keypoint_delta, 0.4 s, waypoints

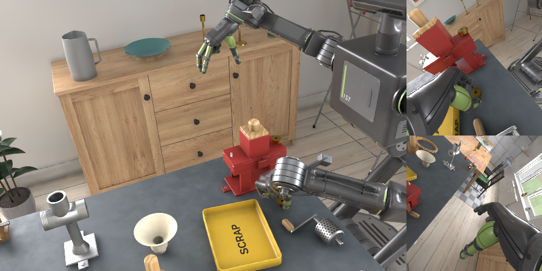R 10 517 1138, 0 100 0, -94 0 -34, 96, tips 15 -12 123, 24 105 124, 6 106 125, -10 40 66, -21 39 60. L 146 756 773, 16 99 6, 35 1 -94, 11, tips 15 -28 124, 15 -64 125, 6 -45 63, -10 -43 56, -22 -42 51. Base. Camera 779, -5 56 82, 100 8 0

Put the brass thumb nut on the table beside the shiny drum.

R500500500t500500500i500500500m500500500r500500500l500499501 L500502500496500511504500489t501487497i502514496m500500501r500501500l501500500 B500500500
